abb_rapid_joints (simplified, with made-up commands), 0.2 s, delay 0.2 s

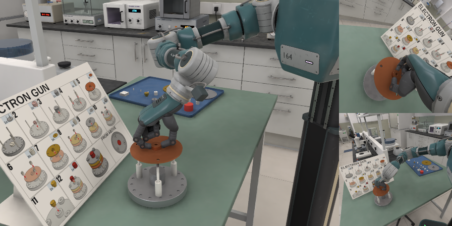R joints 70 25 -81 109 36 -100 94, 533 5 120, 0 1 -100, 95 -31 -1, 10, tips 17 29 107, 17 64 108, 6 45 63, -10 43 56, -22 42 51. Torso joints 751. Base. Camera 805 635 523, -40 -82 -41, -90 44 -1
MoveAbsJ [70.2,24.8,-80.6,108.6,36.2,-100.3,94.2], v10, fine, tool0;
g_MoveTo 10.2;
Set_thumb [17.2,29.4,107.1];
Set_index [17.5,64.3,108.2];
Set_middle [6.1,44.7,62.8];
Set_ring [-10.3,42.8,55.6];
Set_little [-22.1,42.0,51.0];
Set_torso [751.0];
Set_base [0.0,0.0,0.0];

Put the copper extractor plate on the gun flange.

MoveAbsJ [69.4,24.8,-81.0,108.4,35.4,-99.8,94.5], v20, fine, tool0;
g_MoveTo 0.0;
Set_thumb [19.1,43.7,100.1];
Set_index [19.6,52.2,102.6];
Set_middle [6.1,44.3,63.5];
Set_ring [-10.6,42.2,56.0];
Set_little [-21.6,42.0,51.2];
Set_base [0.1,0.1,0.0];
